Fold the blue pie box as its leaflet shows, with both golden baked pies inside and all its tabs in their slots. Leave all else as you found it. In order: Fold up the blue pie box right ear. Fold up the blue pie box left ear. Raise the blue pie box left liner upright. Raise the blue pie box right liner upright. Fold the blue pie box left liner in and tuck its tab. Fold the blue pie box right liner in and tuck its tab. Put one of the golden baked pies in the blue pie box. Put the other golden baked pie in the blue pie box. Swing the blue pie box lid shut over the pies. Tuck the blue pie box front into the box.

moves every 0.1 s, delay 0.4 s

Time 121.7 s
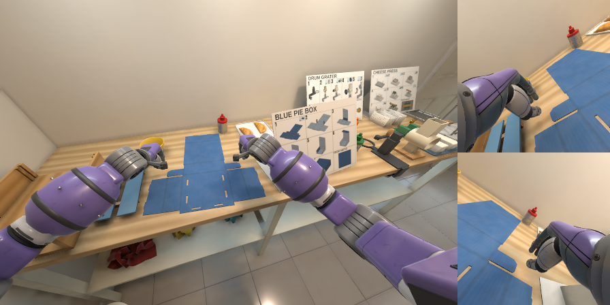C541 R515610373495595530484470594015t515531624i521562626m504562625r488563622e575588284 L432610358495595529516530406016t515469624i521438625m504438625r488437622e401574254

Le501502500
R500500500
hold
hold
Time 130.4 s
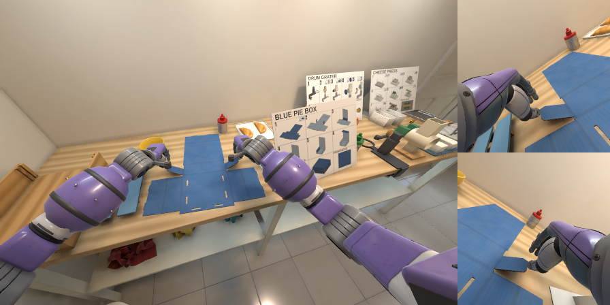C541 R507610376487595529481469593016t511530624i521562626m504562625r488563622e569590286 L436610364502595532513531406017t512470624i521438625m504438625r488437622e405576258

R470516498497492508500t501496501 L529516508500508491500t501504501e510503508
R474520498497493507500t498495501 L524520507500507492500t498505502
R478520497498494506500t497496501 L522519505500506493500t497503501
R482522496499495505500t496497501 L518522503500504495500t496502501
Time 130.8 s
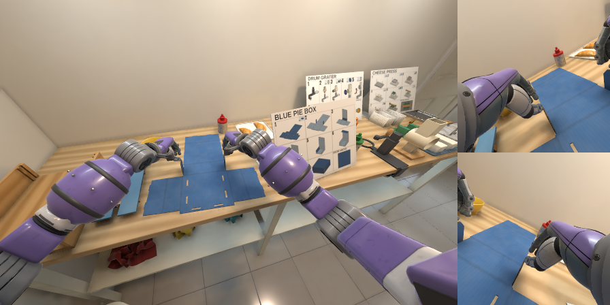C541 R494606373470593523475469592011t524536623i521562626m504562625r488563622e565590288 L450607366521593530507530405012t524465624i521438625m504438625r488437622e408575261

R488522498t495498500 L513522502t495501500
R492516499t495500500 L507517501t495501500
R497508499t496500500 L503508500t496501499
Rt497501500 Lt497500499
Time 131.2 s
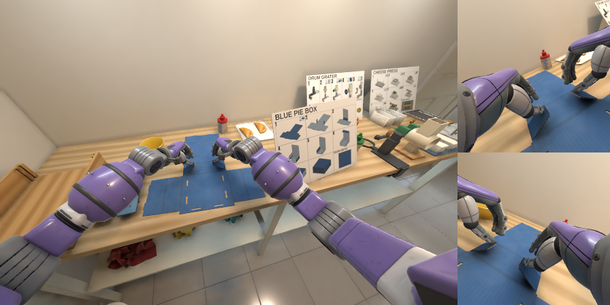C541 R485614372462591517469470590016t521531625i521562626m504562625r488563622e561591287 L459614368531591528502529404016t521469625i521438625m504438625r488437622e412577263

Rt497501500 L500500500t497500499
hold
Lt499500500
R501498500t500498499i500502500m500502500r500502500 L499498500t500503500i500497500m500497500r500497500
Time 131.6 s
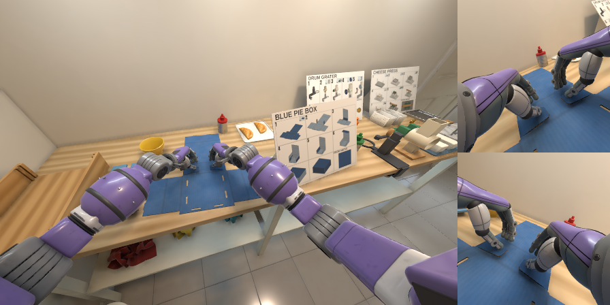C541 R482619371460590516469470590016t515530625i521562626m504562625r488563622e559592286 L462619368532590528501529404017t515470625i521438625m504438625r488437622e415579263

R509485501500500499500t500491499i500508500m500508500r500507500 L492485497500500501500t500510500i500491500m500491500r500491500
R518472502501501498500t501484499i500513500m500513500r500510500 L484471495500499503500t501515500i500486500m500486500r500487500
R526467505502501495500t501486500i500513500m500513500r500510500e521487509 L475467495501499506500i500488500m500488500
R528473503503501491500t501492500r500509500e522486509 L471473494500498509500r500493500
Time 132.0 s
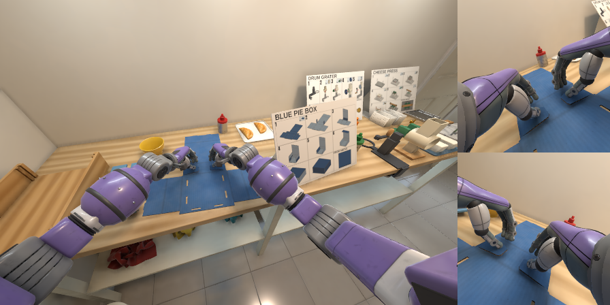C541 R482619371460590516469470590016t514531625i521562626m504563625r488563622e559592286 L462619368532590528501529404018t513470624i521437625m504437625r488437622e415579263

R528474491501500489500e523487505 L472477482499494509500t501502500
R523475474497499488500 L476479466498490507500r500498500
R507486460494498488500 L480485455497489506500
R490501455492497487500 L483490454497489505500e478497473
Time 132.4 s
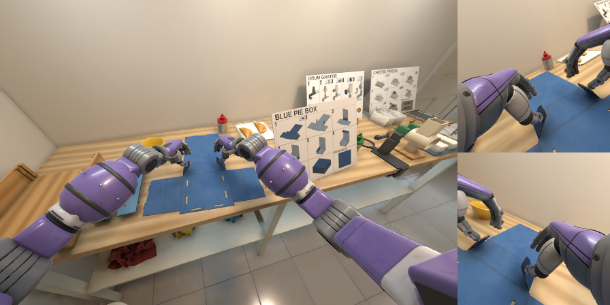C541 R492607373467592520468469590045t514516624i521576626m504577625r487575622e567588289 L452607366525592529501530405046t514484624i521423626m504423625r488424622e407574261

R480512456491497487500 L488500455496491503500
R477516457491498488500 L491507454496492502500
R480523462492498490500 L493510453496493501500
R484528470493499493500 L494509453497493501500
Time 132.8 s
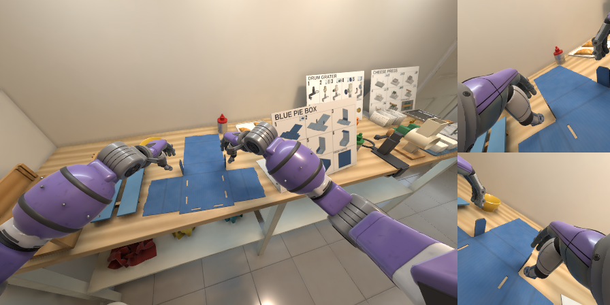C541 R496602359483598513461481590047t515515624i521577626m504578625r487578622e571586289 L443600350512595529512528405047t515484624i521422626m504422625r488422622e398573251

R486532475493500494500 L494510454497493501500
R487533477494500495500 L494511454496493501500
R491527484496499497500 L493513458496493501500e490495474
R496520493 L492515465496494501500e491494478
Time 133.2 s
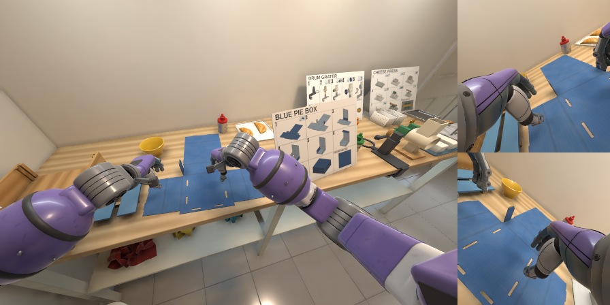C541 R489611343497600502458497591047t515515624i521577626m504578625r487578622e565589288 L439603330507596526522524406047t515484624i521422626m504422625r488422622e392574238

R500514498 L490521478495495500500
R500511500 L489525490495496498500
R501511499499500499500i500501500 L492519497496498499500
Ri500502500
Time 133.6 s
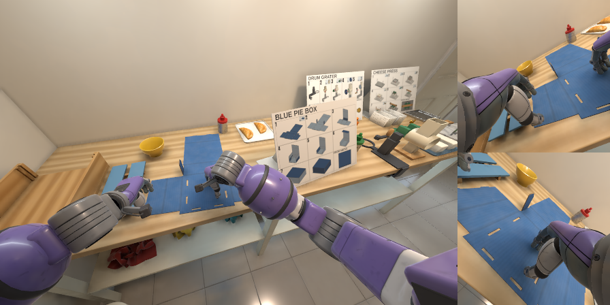C541 R485622336502600496457504590047t515515624i521577626m504578625r487578622e561593285 L436608313503597523531521407047t515484624i521422626m504422625r488422622e388572226

Ri500503501
hold
Ri500504501m500502501
Ri501504501
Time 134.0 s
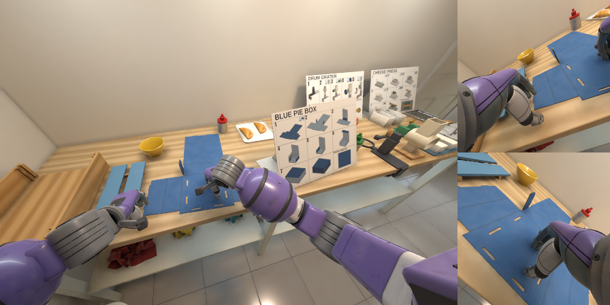C541 R485623336500600498457502590046t515515624i521576625m504577624r487578622e562593284 L433615310503598518535516408047t515484624i521422626m504422625r488422622e387573224

Ri501505501m500502501 L500500502
hold
Rm500502502 L499500502
Ri501506502
Rm500503502
hold
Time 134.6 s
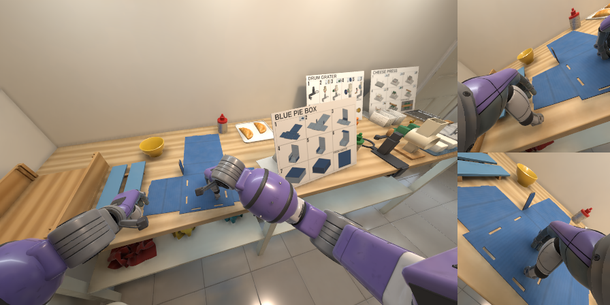C541 R485623336500600498457502590046t515515624i521576625m504577625r487578622e562594284 L433615310503598518535516408047t515484624i521422626m504422625r488422622e387573224

R503511497i501507500 L498500505500502499500
R505511493i501507500 L494501512500505499500
R508511490 L491501518500508500500
R510511489 L491501519500509500500
R512511490m500495501 L491500519500509500500
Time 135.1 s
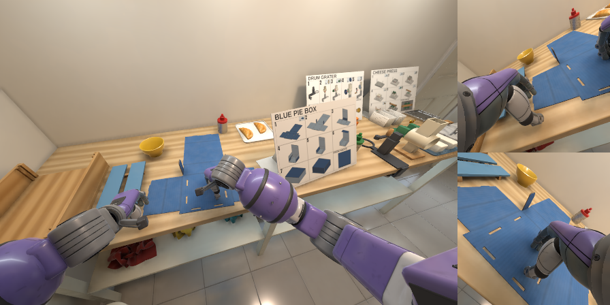C541 R485622336500600499457501590047t515515624i521577626m504578626r487578622e562594284 L433615311504598518534515407047t515484624i521422626m504422625r488422622e387572224

R515511491i500497500m499491501 L492500517500508500500
R516511492i499495500m499487501 L494500514501506500500
R516511493m498485500e513498497
R514511494m498484500
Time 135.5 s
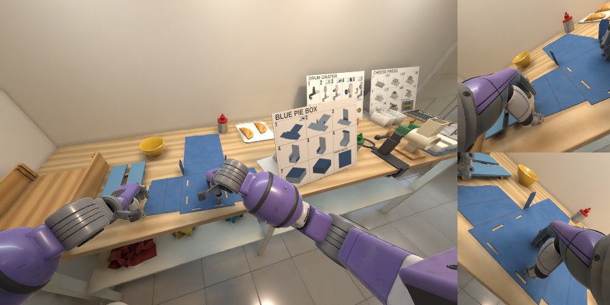C541 R488622333500600500457500590055t515515624i522583626m505588626r487578622e565594282 L429615318506598517522515404047t515484624i521422626m504422625r488422622e386570226

Rm498484499 L500500500500500500500
Rm499487499
hold
Ri499496500m500501500
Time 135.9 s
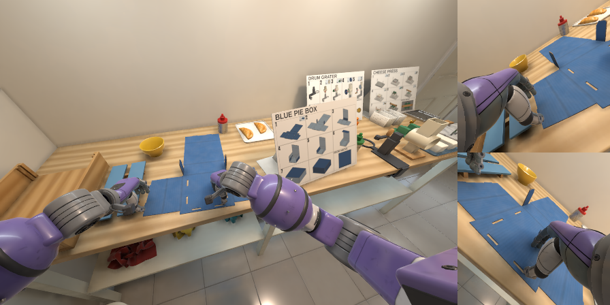C541 R492622331500600500457500590050t515515624i521579626m504581625r487578622e570594281 L427615321507598517517516403047t515484624i521422626m504422625r488422622e386569227

Ri499495500m500507501
Ri499494500m501508501
L501501500
Ri499493499m501505500
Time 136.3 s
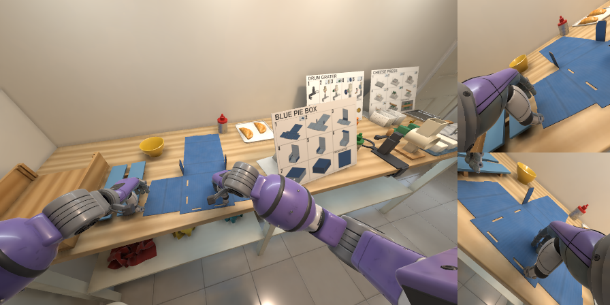C541 R493622331500600499457501590045t515515624i522581625m503570625r487578622e571594280 L427615321507598517517516403047t515484624i521422626m504422625r488422622e386569227

Rm500505500
Ri498492499
Ri498491500m500504501
Rm500504501 Lr500508500
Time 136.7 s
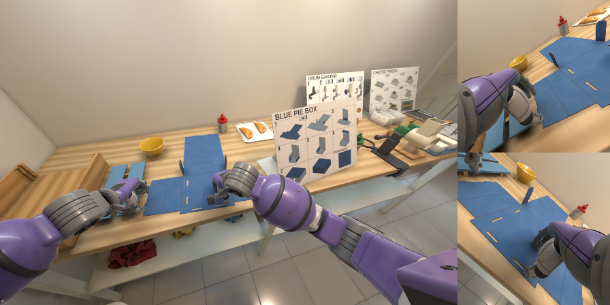C541 R493622331499600499457501590047t515515624i522581625m504575625r487578622e571594280 L427615321507598517517516403047t515484624i521422626m504422625r488422622e386569226

Ri498490500 Lr498506502
R504510498m500503501 Lr499513497
Ri498489500 Lr500513497
Lr501513496
Ri499489499m499502501 Lr501512495
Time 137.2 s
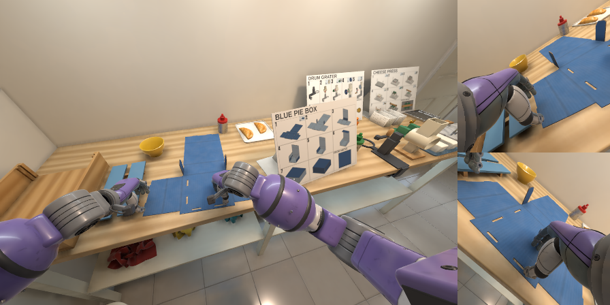C541 R493622331500600499457501590049t515515624i521581625m504578625r487578622e571594280 L427615321507598517517516403047t515484624i521422626m504422625r487426622e386569226

Ri499489499 Lr501512495
Ri499488499 Lr502511494
Rm500501501 Lr502510493
Lr502510493
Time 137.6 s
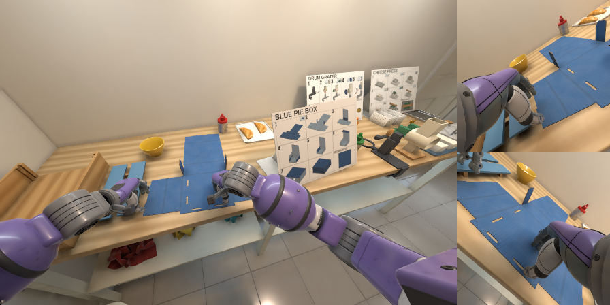C541 R493622331499600499457501590049t515515624i521580626m504579625r487578622e571594280 L427615321507598517517516403047t515484624i521422626m504422625r487441619e386569226

Lr501510492
Rm499500501 Lr501509492
Lr502508491
R504510497 Lr501508491
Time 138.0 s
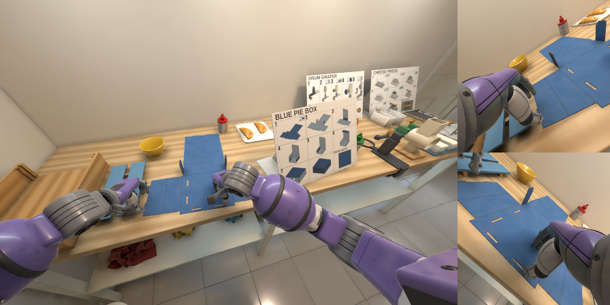C541 R493622331500600499457501590047t515515624i521577626m504579625r487578622e571593280 L427615321507598517517516403047t515484624i521422626m504422625r489456610e386569226

R502505498i500492499 Lr501507491
R500500499497501498500i500493499 Lr500506490
R498497500501503500500i501500499m500499501 Lr501506490
R497495499506506502500i501507501m500498501 Lr501504491
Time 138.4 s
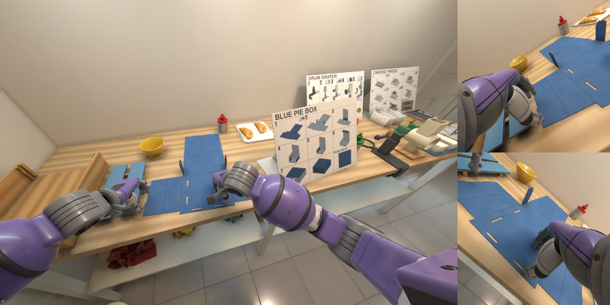C541 R493622331500600499457501590047t515515624i520576626m504579625r487578622e571593280 L428615321507598517517516403047t515484624i521422626m504422625r491467600e386569226

R495494498511508504500i501508501m500499500 Lr500502493
R495496497512509505500i500506501m500499499 Lr500500495
R497501497508506503500 L500501500r500500496
R499506498 Lr500499496
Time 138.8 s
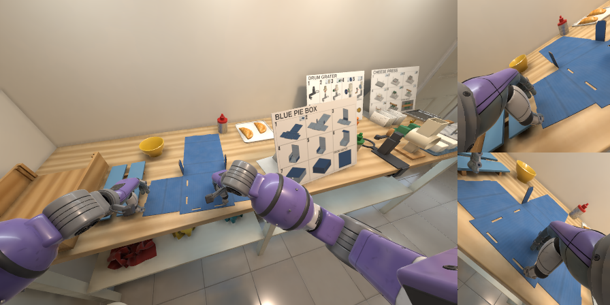C541 R492621330500600500460500591044t515515624i521570624m504579626r487578622e569594280 L427615321507598517517516403047t515484624i521422626m504422625r492476587e386569226

R500507500501500500500 Lr500499496
R500505500 Lr500499496
R503504496 Lr500499496
R505504493t501501501 Lr500499496
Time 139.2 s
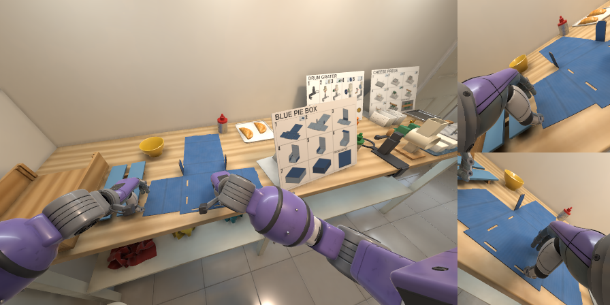C541 R490620330496599513469486594047t515515624i521577626m504578625r487578622e569597275 L427615321507598517517516403047t515484624i521422626m504422625r492476580e386569226

R506504491 Lr500498497
R507503491t500496501 Lr500498497
R509503492t499493501 Lr499498497
R511503494t498491501 Lr499498497
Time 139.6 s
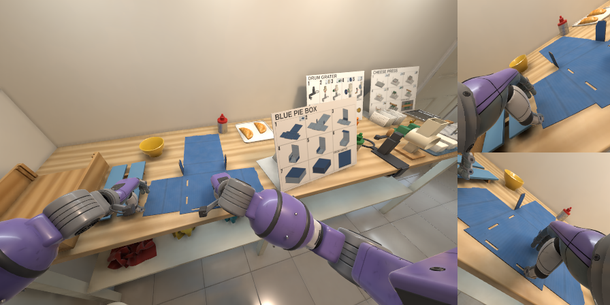C541 R491621329495599514469485594044t515518624i521577626m504578625r487578622e570598274 L427615321507598517517516403047t515484624i521422626m504422625r492475575e386569226

R511501496t499496500 Lr500498497
R511501496 Lr500498497
R510502497t499498500 Lr500498497
R507501498 Lr500498497
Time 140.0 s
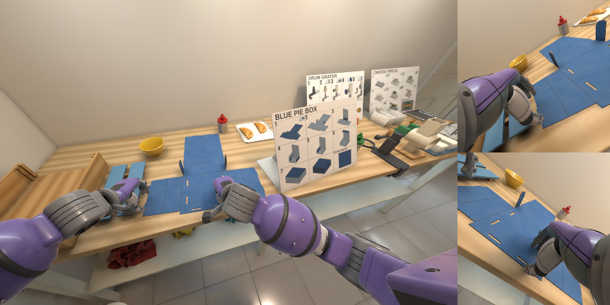C541 R494622326495599514469485594045t516518625i521577626m504578625r487578622e574598272 L427615321507598517517516403047t515484624i521422626m504422625r491473570e386569226

R504497499 Lr500498497
R500493501499499500500t498498500 Lr499498497
R495494507495497498500t499500500 Lr499498497
R489499512491494496500t500501500e487492523 Lr499497497
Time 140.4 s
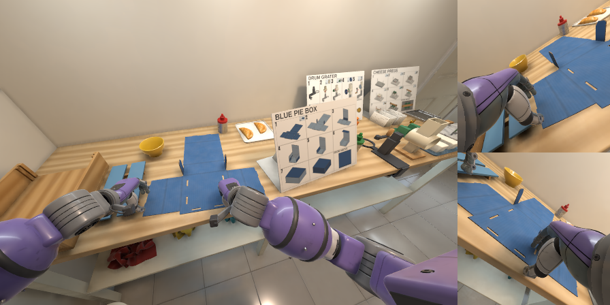C541 R498622324495599514469485594046t516516624i521577626m504578625r487578622e577597270 L427615321507598517517516403047t515484624i521422626m504422625r491470566e386569226

R486504515489492495500
R486506515488492496500t501501500 Lr500497498
R491509509492495498500 Lr500497498
R497511503
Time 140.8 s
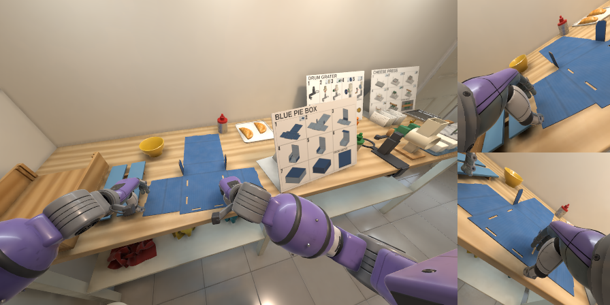C541 R497620326497600509466491594048t514514625i521577626m504578625r487578622e575595275 L427615321507598517517516403047t515484624i521422626m504422625r490467562e386569226

Rt500501500 Lr500499499
R501510498i501504501
Rm501502501
Ri501505501
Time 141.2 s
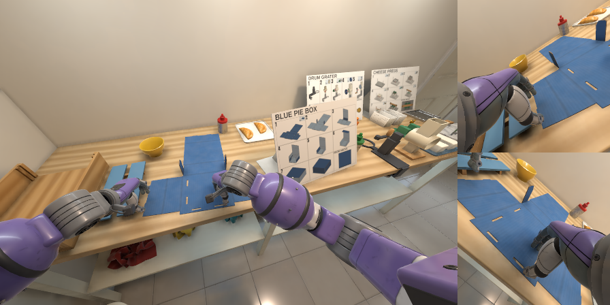C541 R492622330501600496458504591045t515515625i520575625m504577625r487578622e570593281 L427615321507598517517516403047t515484624i521422626m504422625r490463559e386569226

R501509498i501506501 L503500501500501500500
R500504498i501507501m500503501 L518502502501505501500
R500499499499499499500m500504501 L534504502502510501500e508510511
R502494502500498500500i501507501 L543504502503513501500e510512514
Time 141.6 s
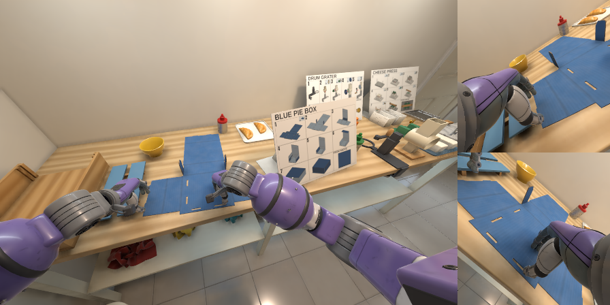C541 R492623331500600498458502591044t515516625i521574625m504576625r487578622e570593281 L427616321507598517517516403047t515484624i521422626m504422625r490463559e386569226

R507490506500497500500 L544504502503513501500e512513514
R513489510499494499500i500498500m500499500 L540507502502510501500
R518491513499491499500m500498500 L533509503501506501500
R515495510499493499500i499496500 L522511503
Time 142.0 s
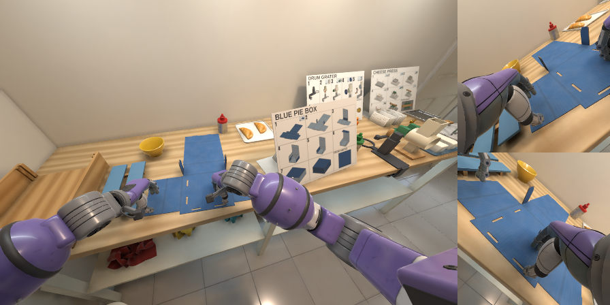C541 R493621330501600497457503590049t515516625i522581626m504580626r487578622e570593281 L439617322507598519505518402047t515484624i521422626m504422625r490463559e388573230

R509496506499496500500 L515510502
L509508501
R501500501 L508505501
L509502500
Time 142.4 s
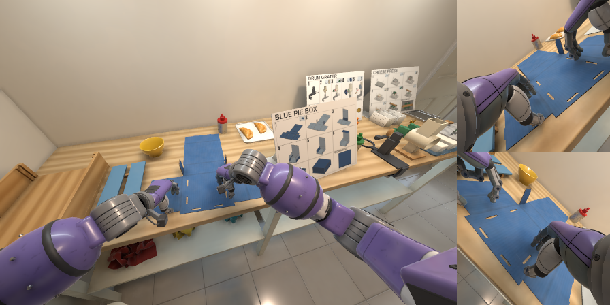C541 R498618335502600497449504586048t515516625i522579626m504578626r487578622e574589283 L452619323508598520495520402047t515484624i521422626m504422625r490463559e393578234

L511501499
R500500500 L512501499
L513501499
L512501499
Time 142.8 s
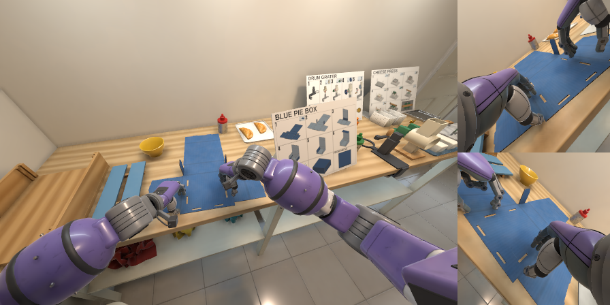C541 R500617336502600496447505585047t515516625i521578626m504578626r487578622e577588284 L457622323508598520495520402047t514484624i521422626m504422625r490463559e397582237

R498501500 L511501498
R489504501500502500500 L504499498
R480507502500504499500 L495497498
R480509502500504499500 L482489499
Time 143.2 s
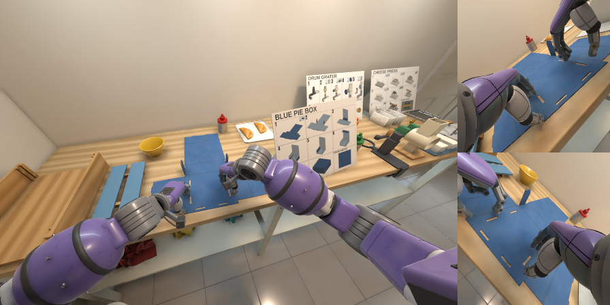C541 R500617336502600496447505585047t515516625i521578626m504578626r487578622e576588284 L462622323508598520495520402046t514484624i521422626m504422625r490463559e400584239

R485510501 L471483500500499499500e479480492
R493511501 L463486501500494499500e479479489
R497512500 L457494501499490499500
R500510500 L455499502498488499500
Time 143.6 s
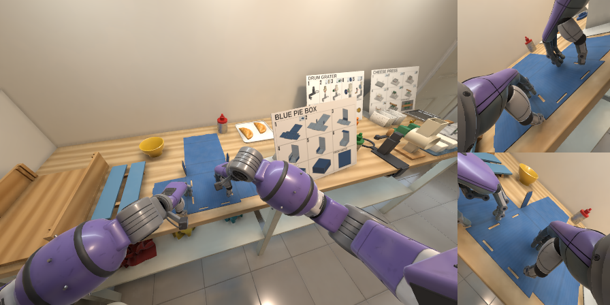C541 R493620336503600495451505587046t515516625i521578626m504578626r487578622e570590285 L460620322508598520495520402047t515484624i521422626m504422625r490463559e399583238

R501511498499501500500i500502500 L456500502497487499500
R501511498i501503500m500501500 L455500503497486499500
Ri501504500 L459500502498488499500
L472500502499492500500
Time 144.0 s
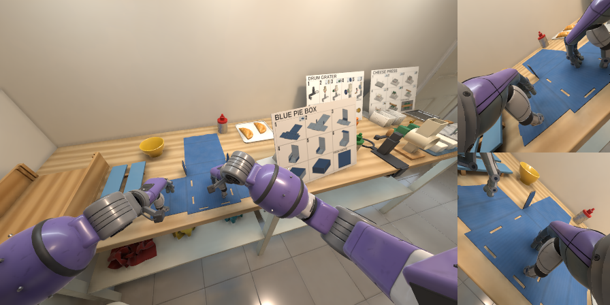C541 R491623337502600497451503587045t515516625i520575626m504577625r487578622e568591285 L443617323508598519507519402047t515484624i521422626m504422625r490463559e391576233

Ri501505501
Ri501506501m500502501
hold
R501510498
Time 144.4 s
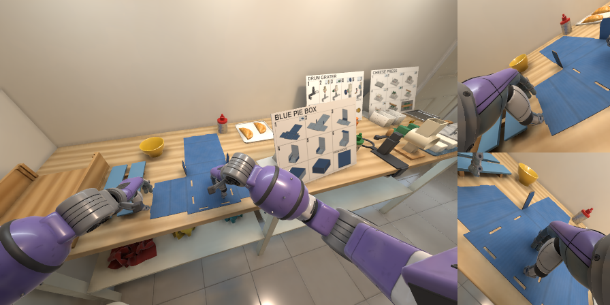C541 R491623337501600498452502588045t515516625i521575625m504577625r487578622e568592284 L427616323506598518523516404047t515484624i521422626m504422625r490463559e387572228

Ri501507501m499503501
L499503502499500500500
Ri501508502 L498509503499499500500
Rm499503502 L498513503499498500500
Ri502508501 L499512503499498500500
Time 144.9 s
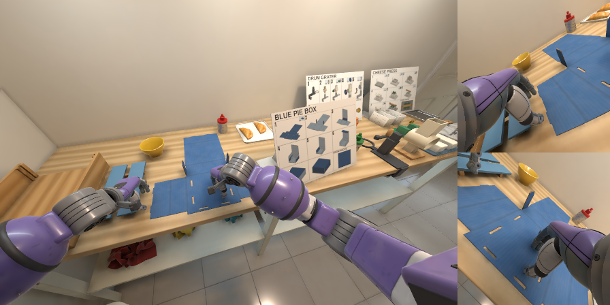C541 R491623337500600498452502588045t515516625i521575625m504577625r487578622e568592284 L427616323505598518524516404047t515484624i521422626m504422625r490463559e387572228

Ri502509501 L499509503499498500500
L500507502499498500500
Ri502510501 L501505501500497500500
L502504501500495500500
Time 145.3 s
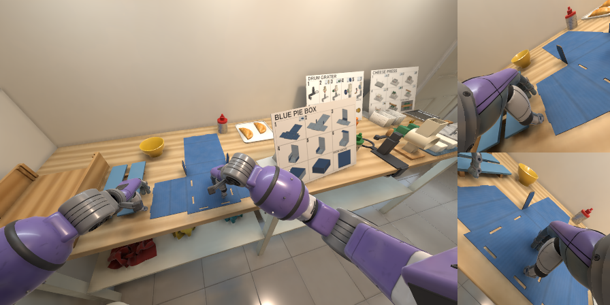C541 R491623337500600498452502588045t515516625i521576625m504578625r487578622e568592284 L426620324505599516526514404047t515484624i521422626m504422625r490463559e389574229

L503502501500493500500
Ri502510500m500502501 L503502502500493499500
Ri502511500 L503502502500495500500
L502502501500497500500
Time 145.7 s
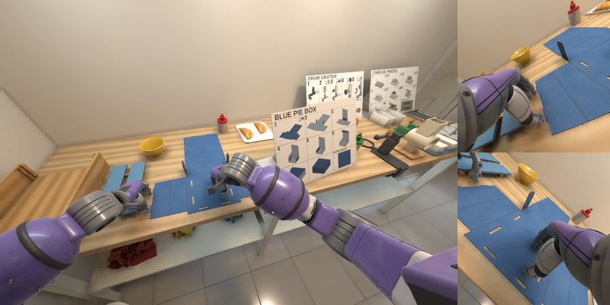C541 R491623337500600498452502588046t515516625i521576625m504578625r487578622e568592284 L427622324504599516530514406047t515484624i521422626m504422625r490463559e390576230

hold
Ri500509501
Rm501502502
L499499503497498499500
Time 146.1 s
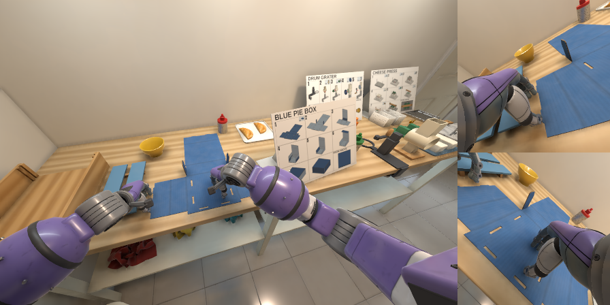C541 R491623337501600498452502588047t515516625i522578625m504578625r487578622e568592284 L427623324503599516538514408046t512484624i521422626m504422625r490463559e392578231

L499496505491495496500
L500494506486495494500
Ri499508500 L501496506484497493500
L501498506483499492500
L501499506482501490500
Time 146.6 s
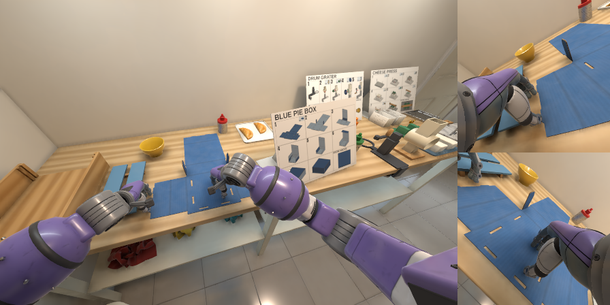C541 R491623337500600498452502588047t515516625i522578626m504578625r487578622e568592284 L427622324504599513540510409046t512484624i521422626m504422625r490463559e393578234

Ri499507500 L501498505486501492500
Ri499506500 L501499504493501496500
Ri499505501
L502500502
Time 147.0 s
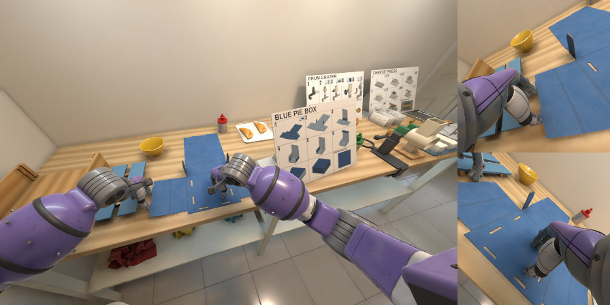C541 R491623337501600498452502588047t515516625i521580625m504578625r487578622e568592284 L427621325514599490543485411046t510484624i521422626m504422625r490463559e395576243

Ri499504501
Ri500503500m501503501 L502499501500503500500
Ri500503500 L503499501500510500500
L503499501500515500500
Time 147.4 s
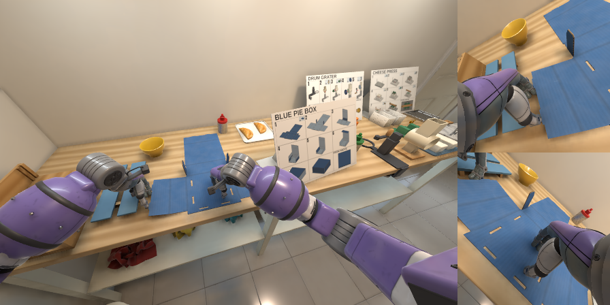C541 R491623337501600498452502588047t515516625i521580626m504577626r487578622e568592284 L427621326519596481541474412047t510484624i521422626m504422625r490463559e396575245

Ri500502500 L503499502501517500500t502501500
Rm501504501 L503497502502518499500t501500500
Ri500501500 L503494502502518499500
R502511498497499498500 L505493502502515499500
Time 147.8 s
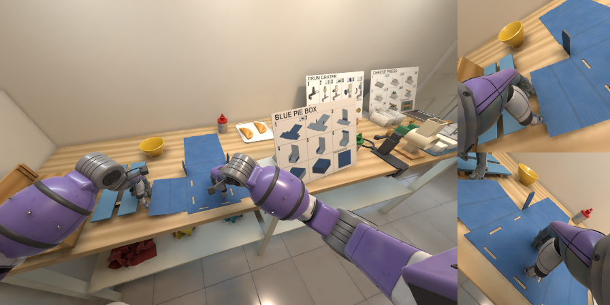C541 R491623337500600498452502588047t515516625i521580625m504577625r487578622e568592284 L427620325516596479531475408047t514484624i519422625m504422625r490463559e395574245

hold
Ri501500501 L506499502
R501510498m500504502
Ri501499501
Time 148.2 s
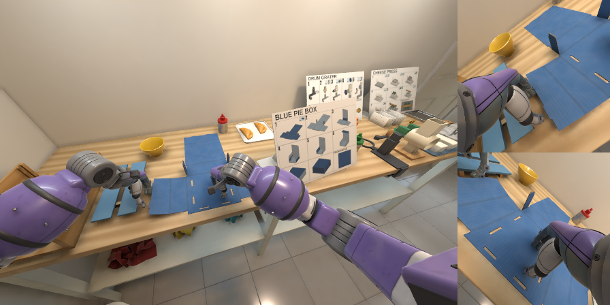C541 R491623338501600498452502588047t515516625i520580625m505577625r487578622e568592284 L426618326511597478511477403047t515484624i518423625m504422625r490463559e393572244

hold
R499500501500500500500m499504501 L499501501500500500500
Ri501499501
R500501501i501498500
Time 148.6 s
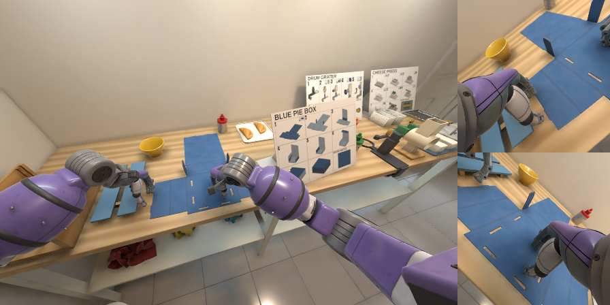C541 R491623337500600498451502587047t515516625i521580625m505578625r487578622e568592284 L428617326511597478508477403047t515484624i521423625m504422625r490463559e393572244

Ri500499500m500499500
Ri499499499m500498499
hold
R500503500m500497499
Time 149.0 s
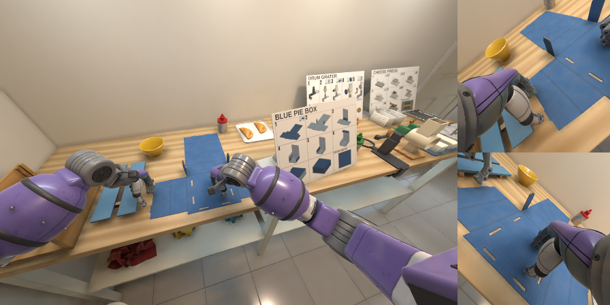C541 R491622337500600499451501587048t515516625i522578626m504580626r487578622e568592284 L428617326511597478508477403047t515484624i521422625m504422625r490463559e393572244

R500506500
R500508499
R500510499
Ri501502501
Rm500500501
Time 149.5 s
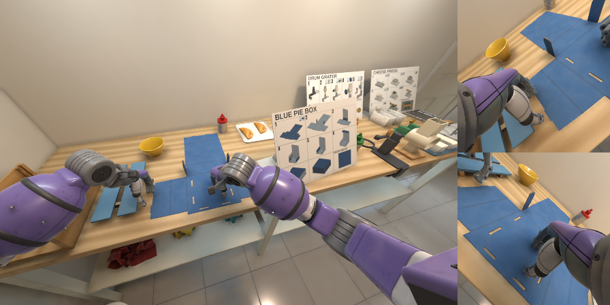C541 R491623338500600499451501587046t515516625i521577625m504578625r487578622e568592284 L428617326511597478508478403047t515484624i521422625m504422625r490463559e393572244

R501510498i501503501m500501501
R501510498 L500500501
Ri501504501
R501511498 L499501500505498501500
R501512499i501505501 L497502498512494502500
